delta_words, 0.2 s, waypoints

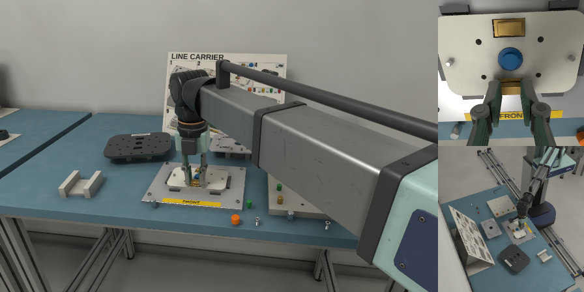R -60 390 579, 0 100 0, 99 0 -14, 21. Base. Camera 1279, 0 46 89, 100 0 0

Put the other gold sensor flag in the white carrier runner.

R right 1 down 1 near 1 tipaway 0 close 10 B500500500
